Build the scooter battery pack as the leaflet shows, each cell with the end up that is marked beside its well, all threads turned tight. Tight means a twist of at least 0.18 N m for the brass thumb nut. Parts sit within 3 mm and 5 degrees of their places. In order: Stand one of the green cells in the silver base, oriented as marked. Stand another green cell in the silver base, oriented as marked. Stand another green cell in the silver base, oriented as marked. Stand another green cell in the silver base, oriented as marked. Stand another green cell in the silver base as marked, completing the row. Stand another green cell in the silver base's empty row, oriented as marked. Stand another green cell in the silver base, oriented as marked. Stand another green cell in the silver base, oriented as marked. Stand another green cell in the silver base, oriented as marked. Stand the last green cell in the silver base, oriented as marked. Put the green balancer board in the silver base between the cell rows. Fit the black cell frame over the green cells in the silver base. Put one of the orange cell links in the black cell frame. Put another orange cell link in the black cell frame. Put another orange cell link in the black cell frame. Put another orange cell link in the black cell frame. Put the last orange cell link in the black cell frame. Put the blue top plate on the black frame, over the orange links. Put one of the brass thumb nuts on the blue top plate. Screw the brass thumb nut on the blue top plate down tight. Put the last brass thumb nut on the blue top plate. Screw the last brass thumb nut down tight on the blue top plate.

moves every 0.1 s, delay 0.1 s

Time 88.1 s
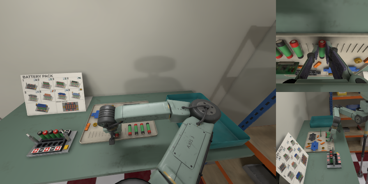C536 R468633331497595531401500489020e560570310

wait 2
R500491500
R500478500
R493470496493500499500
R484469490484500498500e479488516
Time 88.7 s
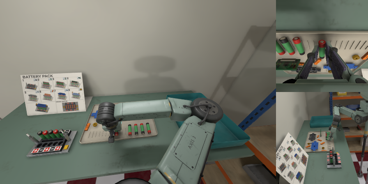C536 R467627331497595530401500490020e560568310

R476475485476500497500e469494525
R473484482473500497500e465500527
R472489481472500497500e463507527
R471490481471500497500e463509525
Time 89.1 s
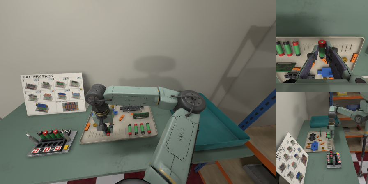C536 R458618324501600496401501490020e549565318

R472490481471500497500e462514523
R472491481472500497500e464516520
R472490481471500497500e462515518
R472490482471500497500e464506514
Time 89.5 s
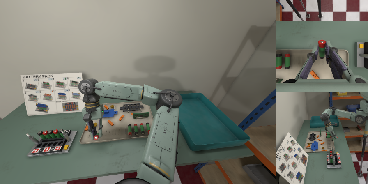C536 R446614316505589456401500489020e533570328

R472490482472500498500e468508511
R472490482472500498500e468515510
R472495482472500497500e468528509
R472501482472501497500e468537507
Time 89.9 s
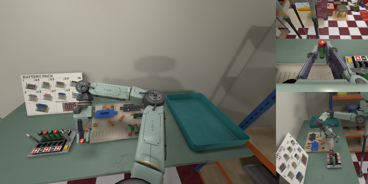C536 R434610309509564423401500489020e518575333

R475516484474501497500e470543504
R478531486477500498500e474546500
R486536491485500499500e482537498
R493532495
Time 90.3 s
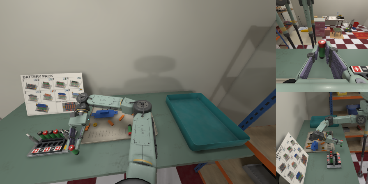C536 R424618302511533406401500489020e505592335

R498519498499501500500
R500508500
hold
R500500500
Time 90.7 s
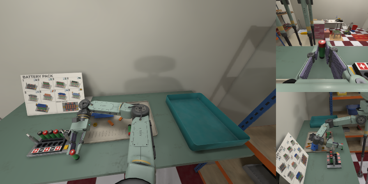C536 R423625302510530405401500490020e503599334

hold
hold
R500502500
R500505500500500499500
R500507500
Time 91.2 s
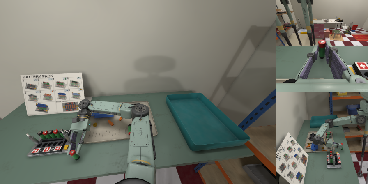C536 R423625302510530405401500490020e503599334

R500506500
R500504500
hold
hold
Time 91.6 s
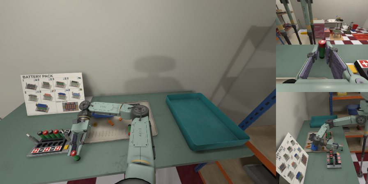C536 R423628302510530405401501490020e503600334

hold
R500500500501500500516
hold
R500499500500500500500
hold
